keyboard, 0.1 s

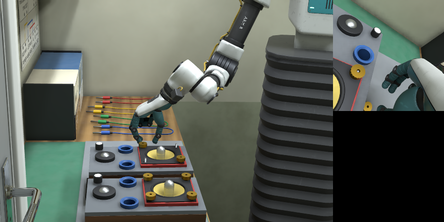R -33 583 1388, 0 100 0, -99 0 11, 29, tips 15 25 124, 24 69 125, 7 68 125, -10 40 66, -22 39 59. Base. Camera 697, 1 34 94, 100 -4 0

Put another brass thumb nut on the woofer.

> d1 f8 w2 q4
